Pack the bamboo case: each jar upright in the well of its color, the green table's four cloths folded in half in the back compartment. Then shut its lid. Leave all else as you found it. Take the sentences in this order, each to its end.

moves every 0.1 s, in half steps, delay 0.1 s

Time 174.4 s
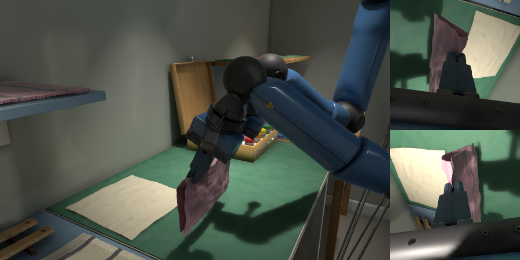C516 R519568430459589521579546460002e605552453 L501568393460589521421455541002e591555363

R484486516503496509500 L486488513503496508500
R491492510502498506500 L493492509504498505500
R496498506
hold
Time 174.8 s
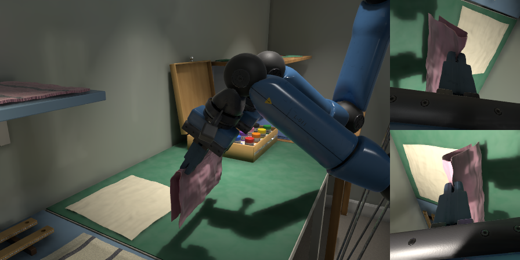C516 R515565434453585522577552463002e606552453 L498565397454586522422449537002e591555363

hold
hold
hold
hold
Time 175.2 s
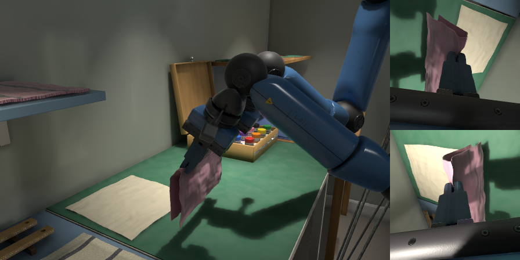C516 R515565434453585523577552463002e606552454 L498565397454586523423448536002e591555363

hold
hold
hold
hold
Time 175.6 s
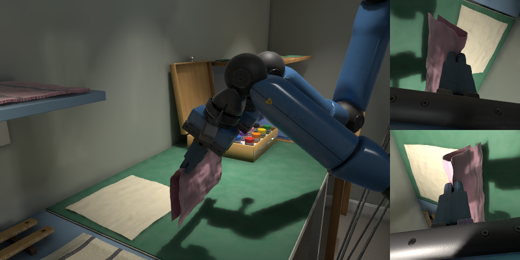C516 R515565434453585523577552463002e606552454 L498565397454586523423448537002e591555363

hold
hold
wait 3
B501497494
B504490479
